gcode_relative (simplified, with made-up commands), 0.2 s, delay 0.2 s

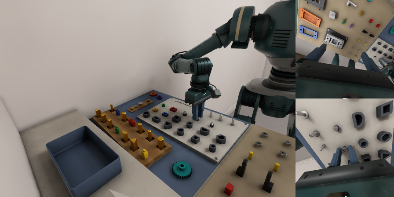R 379 -286 36, 1 1 -100, 94 -33 0, 23. L 523 98 271, 0 0 -100, 0 -100 0, 110. Base. Camera 959 -111 420, -72 -53 -44, -56 83 -8

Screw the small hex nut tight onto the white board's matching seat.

T1 G91 G1 X0.2 Y0.0 Z-0.3 A-0.2 B-0.4 C24.7 S23.1
